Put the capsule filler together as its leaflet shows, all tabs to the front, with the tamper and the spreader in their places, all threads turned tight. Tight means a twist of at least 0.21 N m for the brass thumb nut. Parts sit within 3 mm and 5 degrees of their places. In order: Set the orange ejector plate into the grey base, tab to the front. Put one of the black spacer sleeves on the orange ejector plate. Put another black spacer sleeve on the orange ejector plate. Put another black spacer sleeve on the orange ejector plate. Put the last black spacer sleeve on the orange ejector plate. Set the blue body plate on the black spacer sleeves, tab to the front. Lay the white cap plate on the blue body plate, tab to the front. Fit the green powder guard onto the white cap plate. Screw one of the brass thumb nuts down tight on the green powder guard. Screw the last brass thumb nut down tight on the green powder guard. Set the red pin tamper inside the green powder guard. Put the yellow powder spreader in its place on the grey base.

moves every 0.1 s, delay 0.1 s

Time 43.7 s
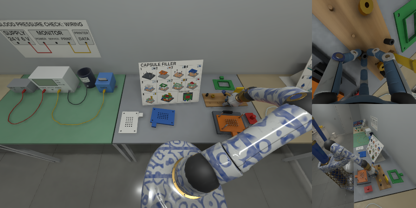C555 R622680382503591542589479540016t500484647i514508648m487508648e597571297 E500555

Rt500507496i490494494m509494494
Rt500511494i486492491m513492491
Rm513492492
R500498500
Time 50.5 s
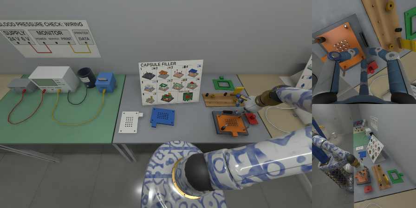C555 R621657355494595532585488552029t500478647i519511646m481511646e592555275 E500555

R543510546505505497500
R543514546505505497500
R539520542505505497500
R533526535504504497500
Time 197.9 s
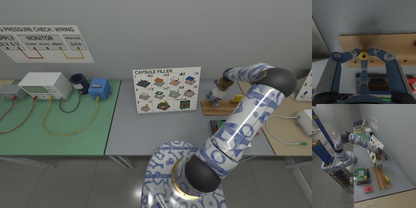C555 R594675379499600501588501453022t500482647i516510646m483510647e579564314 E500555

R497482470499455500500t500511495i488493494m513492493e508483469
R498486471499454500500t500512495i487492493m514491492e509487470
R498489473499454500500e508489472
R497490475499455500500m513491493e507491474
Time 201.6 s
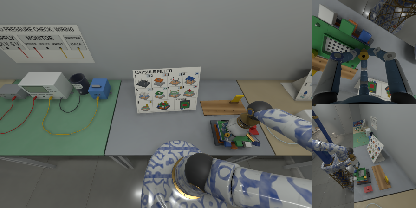C555 R590659312502600501400502505021t500481647i516509646m484510646e589557240 E500555

R500506500e503501503
R500506500e503501503
Re502501502
R500501500
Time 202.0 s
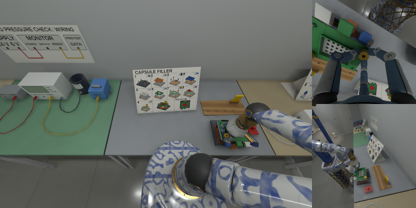C555 R590661312502600500400502505021t500481647i516509646m484510646e591558242 E500555

hold
hold
R500500500
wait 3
R500500500
hold
Rm512489493
hold
Ri489492494
Rt500506497i494496497m506495497
Rt500499500i500500501m500501500
Ri501501500m499501500
Rt500499500i501501500m499501500
Rt500498500i502501500m498501500
Rt500497500i503501500m497501500
Rt500494500i505503500m495503500
Rm496502500
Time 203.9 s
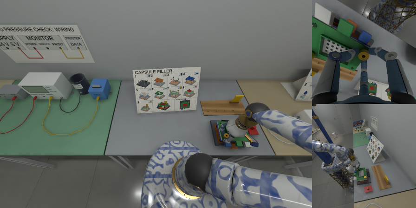C555 R590661312502600501400502505029t500477647i519511647m480512647e591558242 E500555

Rm498501500
hold
R500500500500490500500
R500501500500474500500
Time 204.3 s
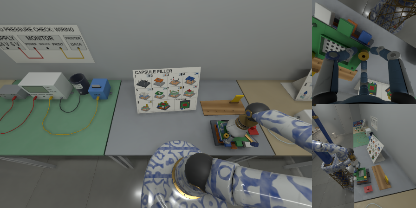C555 R590661312502600501400502504037t500473647i523513647m477513647e591558242 E500555

R500501500500461500500
R500500500499456500500e513521490
R500500500499454500500
R500500501499453500500
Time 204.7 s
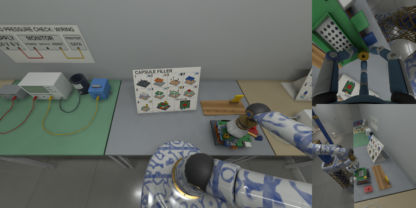C555 R590661312502600501413502451037t500473647i523513647m477513647e595563238 E500555

R500500500499452500500
R500500501499453500500
R500500500499456500500e510518495
R500500500499460500500
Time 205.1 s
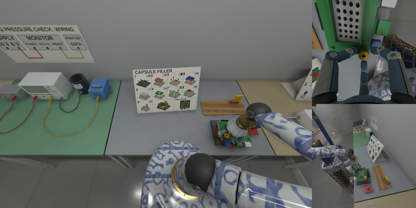C555 R590661312500600501462501407037t500473647i523513647m477513647e599571236 E500555

R500500500500471500500
R500500501500487500500
hold
hold
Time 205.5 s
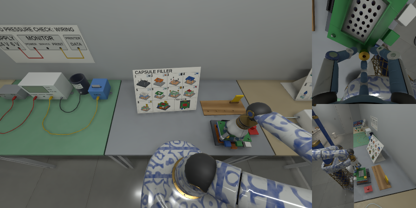C555 R590662312500600500495500400037t500473647i523513647m477513647e601576235 E500555

R500500500500500500500t500502500i499500500m501500500
Rt500506500i495497500m505497500
Rt500506500
Rt500506500i495497500m505497500
Rt500506500i495497500m505497500
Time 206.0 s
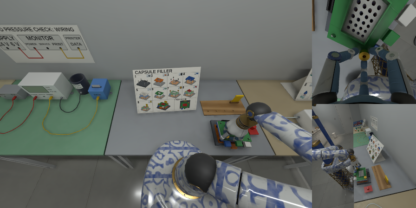C555 R590662312500600500495500400029t500478647i520511647m481511647e601576235 E500555

Rt500506500i499500500m505497500
Rt500503498i496498498m503498498
Rt500506496i491495495m508495495
Rt500507496i489493495m509494495
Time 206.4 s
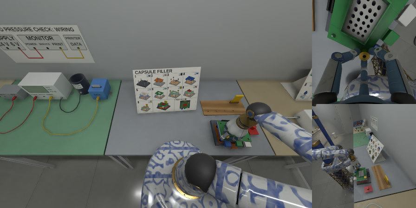C555 R590662312500600500495500400024t500481647i518511647m483510647e601576235 E500555

R499499500500514500500
R499499500500536500500i491494496
R500499500500551500500e492482504
R500499500500556501500t500508497i489495495
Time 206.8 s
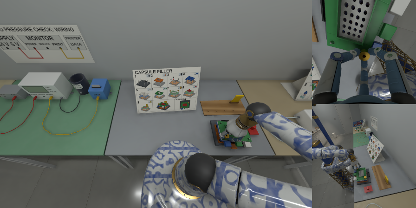C555 R590662312500600500463500407022t500481647i518509647m484510646e600573236 E500555

R500499500500556501500t500509496i488495494m509493495
R500499500500556500500t500510496i487494494m511492494
R500499500500556500500i487494494e486478509
R500499500500556500500t500511495
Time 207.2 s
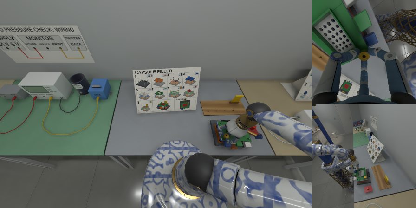C555 R590662312500600500407500462022t500481647i517509647m484510646e596564239 E500555

R500498500500556500500
R499498500500556500500e483478512
R499498500500556500500
R500498500500556500500
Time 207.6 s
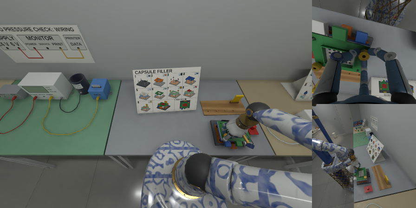C555 R590662312500600500409500541022t500481647i517509646m484509646e589555244 E500555

R500498500500556500500e481479515
R500498500501557500500
R499498500501556500500
R499498500500556501500
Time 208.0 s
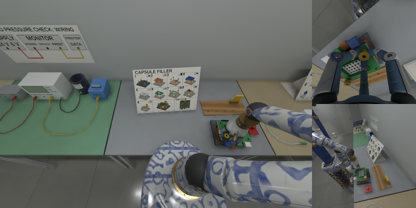C555 R590662312500600500466500594022t500482647i517510647m484510647e581547251 E500555

R500498500500556501500e482486517
R500498500500556500500
R500498500500556500500e483489516
R499498500500556500500
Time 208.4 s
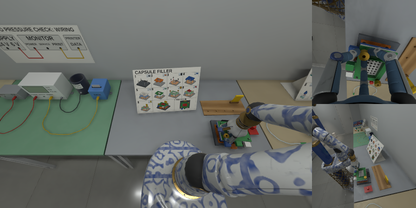C555 R590662312500600499545501589022t500482647i517510647m484510647e573540259 E500555

R500498500501556500500
R500498500501555500500e486493513
R500498500500555500500
R500498500500556500500
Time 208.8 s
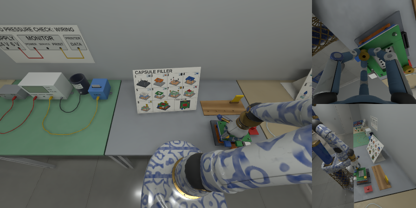C555 R590662312500600500595500530022t500482647i517510647m484510647e567537266 E500555

R500498501500556500500e488496509
R500498500501557500500
R500498500500556500500i488492494m512491493
R500498500500556500500
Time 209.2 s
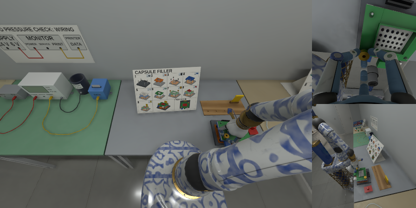C555 R590662312500600500587500451022t500482647i517510647m484510647e563535270 E500555

R500498500500556500500e493497506
R500498500501556500500
R500498500500556500500
R500498500500556500500
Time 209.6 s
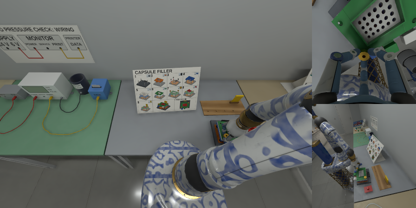C555 R590662312500600501525501403022t500482647i517510647m484509647e560535274 E500555

R500498500500542500500
R500497500500520500500
R500498500500505500500t500509496i490494494m510492494
Rt500507497i492495496m508493496
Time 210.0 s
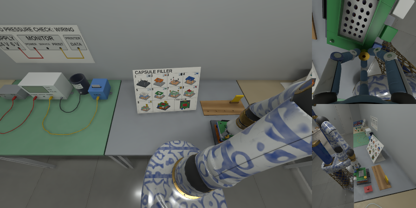C555 R590662312500600500478500403022t500482647i517510647m484509647e558534276 E500555

Rt500508496i491494495m509493495
R500497500t500504498i495497498m504497498
Rt500501500i499500500m501500500
R500497500500499500500t500499500i501500500m499500500
R500498500500497500500t500499500i501501500m499501500
R500498500500483500500t500498499i502501499m498501499
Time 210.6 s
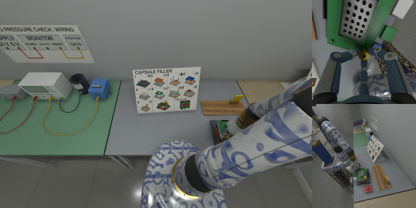C555 R590662312500600500478500402025t500480647i518511647m482510647e557534276 E500555

R500498500500463500500t500497499i503501499m497501499e504501493
R500499500500449500500t500494500i505502500m495502500
R500500500500443500500i504502500m496502500
R500500500500440500500
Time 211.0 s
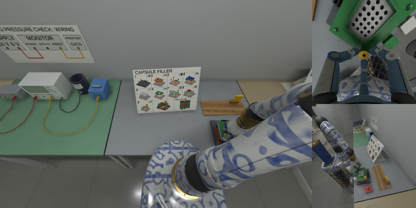C555 R590661312500600500523500403032t500476646i521512647m479512647e558534274 E500555

R500500500500439500500e508502491
R500500500500440500500
R500500500500441500500e510503489
R500500500500440500500
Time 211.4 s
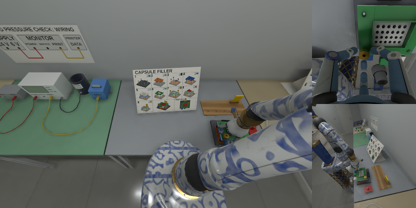C555 R590661312500600500589500453037t500473647i523513647m477513647e561535271 E500555

R500500500500440500500
R500500500500441500500e512505487
R500499500500441499500
R500499500500440499500e516507483
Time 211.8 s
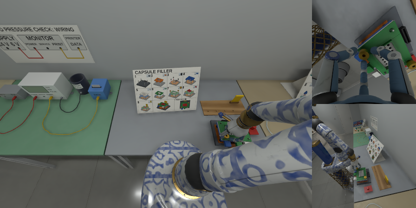C555 R590661312499600500593500537037t500473647i523513647m477513647e566536266 E500555

R499500500499440500500
R500500500499441500500
R500500500500441500500e519513480
R500500500500440500500
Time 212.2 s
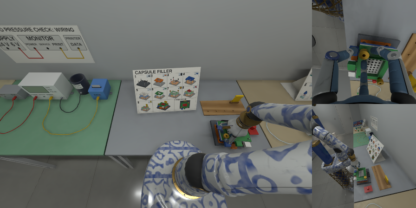C555 R590661312500600499533500595037t500473647i523513647m477513647e572540259 E500555

R500500500500441500500
R500500500500440500500e522519479
R500500500500440500500
R500500500500440499500e522523481
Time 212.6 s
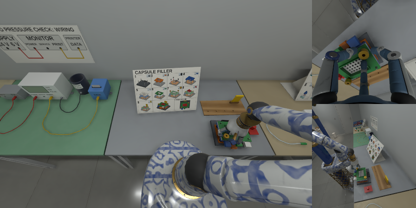C555 R590661312500600500449500586037t500473647i523513647m477513647e581546250 E500555

R499501500500440499500
R499501500500440500500
R500500500500441500500e519525486
R500500500500440499500
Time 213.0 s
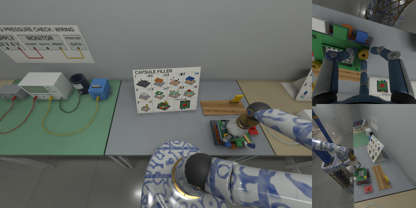C555 R590661312500600500402500518037t500473647i523513647m477513647e590556243 E500555

R500500500500440499500e517526488
R500501500500441499500
R500502500500440500500
R499502500499440500500e514525494
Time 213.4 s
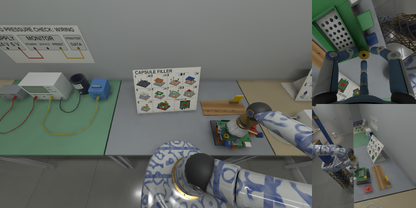C555 R590661312500600501422501437037t500473647i523513647m477513647e597567238 E500555

R500501500500441499500
R500500500500455500500
R500500500500478500500
hold
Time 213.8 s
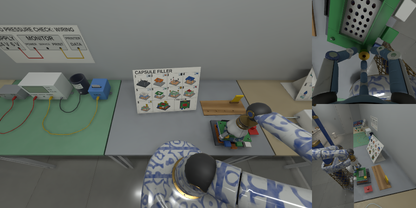C555 R590662312500600500490500400037t500473647i523513647m477513647e601576235 E500555

hold
Rt500501500i499500500
R500500499500500500500t500506500i496498500m504498500
hold
Rt500506500i496497500m504498500
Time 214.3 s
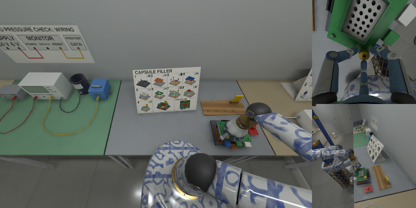C555 R590662312500600500495500400035t500475647i522513647m478513647e601576235 E500555

R500500500500504500500t500506500i496497500m504498500
R500500500500522500500t500500499i496497500m504498500
R500500499500543500500t500499499i499500500m504498500e493485504
R500500499500554500500m502499500
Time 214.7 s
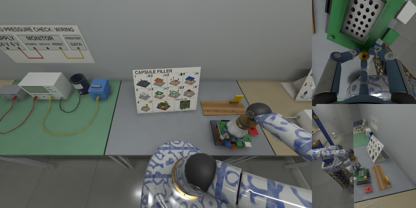C555 R590662312500600500483500401025t500480647i518510647m482510647e601575235 E500555

R500500500500556500500t500507499i494497498m503497498
R500500501500557501500t500512496i490494495m508493495
R500499500500556501500t500513495i487493493m511492493e488480508
R500499500500557500500m510492494
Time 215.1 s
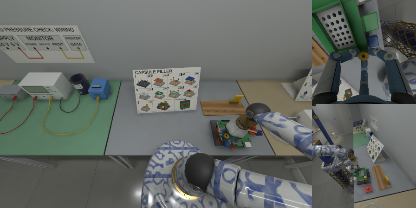C555 R590662312500600500418500442023t500480647i517509647m484510646e596566238 E500555

R500499500500556500500
R500499500500556500500i488494494m511491494e484478512
R500499500500556501500
R500499500500557501500
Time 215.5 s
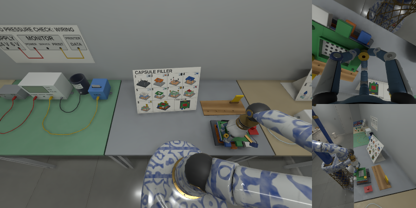C555 R590662312500600500402500519022t500481647i516509646m484510646e590557243 E500555

R500498500500557500500e481478515
R500498500500556500500
R500499499500555500500
R500498499500557500500
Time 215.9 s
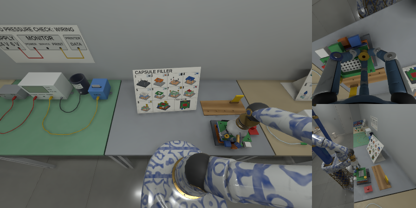C555 R590662312500600500446500584022t500481646i516509646m484510646e583548250 E500555

R500498500500556500500e481485517
R500498500501556501500t500510496m511490493
R501498499501556501500
R500498499500556500500
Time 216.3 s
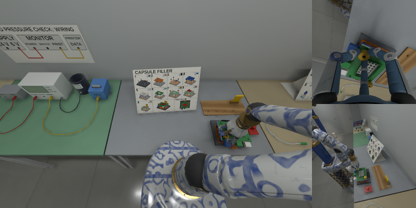C555 R590662312500600500524500597022t500481646i516509646m484511646e575541257 E500555

R500498499500556500500e483491517
R500498499500556500500
R500498499500556500500
R500498499500556500500i487494494m509489494e488495512
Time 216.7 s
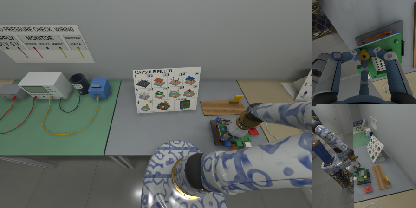C555 R590662312500600500587500550022t500481647i517509646m485510646e568537265 E500555

R500498499500556500500
R500498499500556500500
R500498499500556500500
R500498499500555500500
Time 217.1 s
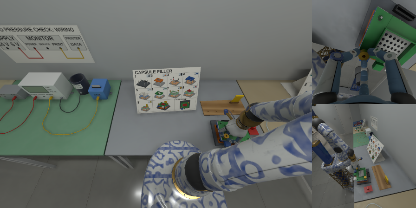C555 R590662312500600500596500472022t500481647i516509646m484510646e563535270 E500555

R500498499500556500500e492498506
R499498499500557500500
R499498499500556500500
R499498499500556500500
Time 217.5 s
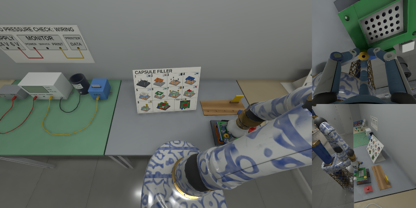C555 R590662312500600500546500411022t500481647i516509646m484509646e560535273 E500555

R499498499500552500500
R500498499500534500500
R500498499500513500500
hold
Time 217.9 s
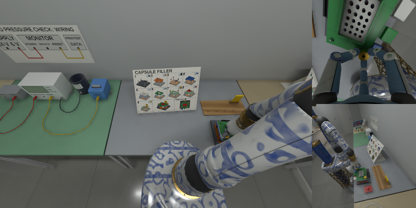C555 R590662312500600500480500402022t500481647i516509646m483509646e558534276 E500555

hold
Rt500506498i494497497m506496497
R499497500t500501500i500500501m501500500
R499497500500498500500t500499500i501501500m499500500
R499498500500493500500t500499500i501501500m499500500
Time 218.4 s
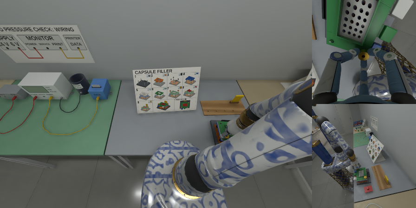C555 R590662312500600500478500402023t500480648i516509647m483509647e557534276 E500555

R500498500500475500500t500498499i501501499m498501499e504500494
R500498500500457500500t500498499i502501499m498502499
R500499499500445500500t500495499i505503499m495503500
R500500500500441500500
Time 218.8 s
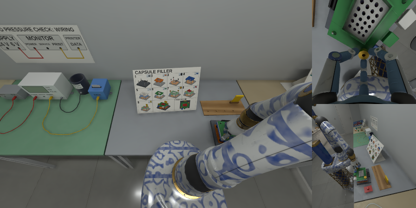C555 R590661312500600500511500401028t500477647i518511646m481510646e558534274 E500555

R500500500500440500500e507502491
R501500500500440499500i502501501m499501500
R500500500500440499500
R500500500499440500500t500501500e511503489
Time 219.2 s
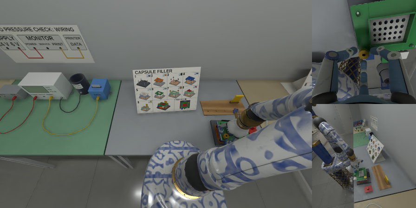C555 R590661312500600500582500443037t500473647i523513646m477513647e561535271 E500555

R500500500499440500500
R501500500500441500500
R499500500500440500500e513505486
R499500500500441500500
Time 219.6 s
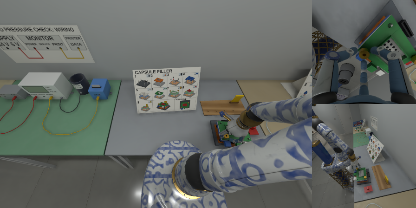C555 R590661312500600500597500526037t500474647i523514647m477513646e565536267 E500555

R500499500500440500500
R500500500500441500500e518510482
R500500500499440500500
R500500500499441500500e521515479
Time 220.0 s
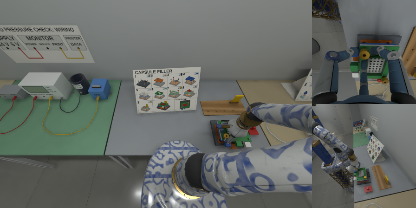C555 R590661312500600500544500590037t500474647i523514647m477513646e571539260 E500555

R500500501500441500500
R500500500500440500500
R500500500500439500500e522519480
R500500500500440499500
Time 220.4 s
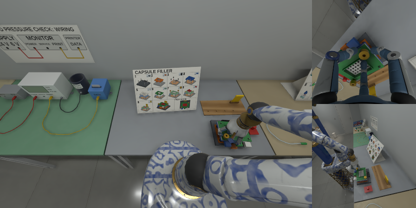C555 R590661312500600500461500592037t500474647i523514647m477513646e580545251 E500555

R500500500500440499500e522523481
R499500500500441500500
R500500500500441500500
R500500500500441500500e518525487
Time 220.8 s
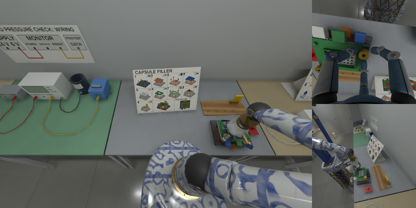C555 R590661312500600500405500530037t500474647i523514647m477513646e589555243 E500555

R499500500500440499500
R500501500500440499500e516526490
R500502500500440499500
R500502500500440500500
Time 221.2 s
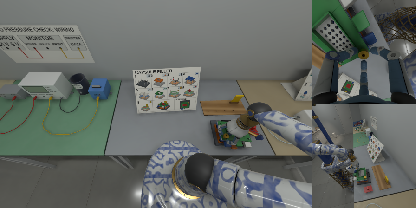C555 R590661312500600500415500447037t500474647i523514647m477513646e596565238 E500555

R499502500499441500500e514524494
R500501500500444499500
R500500500500463499500
R500500500500485500500
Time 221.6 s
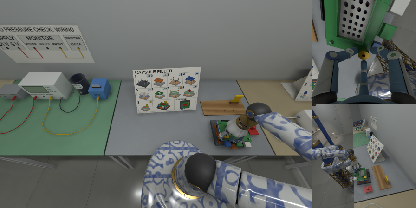C555 R590662312500600500482500402037t500474647i523514647m477513646e601575235 E500555

hold
R500500500
Rt500503500i497498500m502499500
Rt500505500i495497500m504498500
